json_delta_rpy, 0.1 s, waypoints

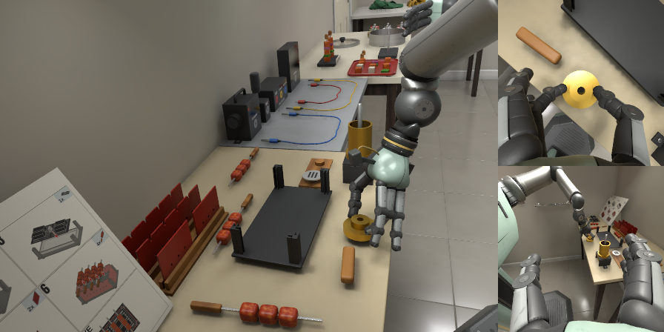R 365 -245 314, 22 96 -16, 97 -22 2, 126, tips 0 -75 145, 23 74 147, 0 74 147, -23 74 147. L 545 250 45, 40 26 -88, 53 -85 -1, 40, tips 0 28 145, 23 -78 145, 0 -30 147, -23 -84 143. Base. Camera 544 911 515, 27 -85 -46, -96 -25 -12

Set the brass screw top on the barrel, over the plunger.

{"right": {"position": {"x": -0.5, "y": 0.3, "z": 0.1}, "rotation": {"roll": 0.0, "pitch": -0.1, "yaw": 0.0}}, "left": {"position": {"x": -0.3, "y": -4.0, "z": 8.2}, "rotation": {"roll": -0.2, "pitch": 0.5, "yaw": -4.2}, "grip": 0.20, "thumb": {"thumb_x": 0.0, "thumb_y": -26.4, "thumb_z": -10.9}, "index": {"index_x": 0.0, "index_y": 0.1, "index_z": 0.0}, "middle": {"middle_x": 0.0, "middle_y": 42.3, "middle_z": -19.2}, "ring": {"ring_x": 0.0, "ring_y": -4.8, "ring_z": -3.6}}, "base": {"forward": 0.1, "left": -0.2, "turn_left": 0.0}}
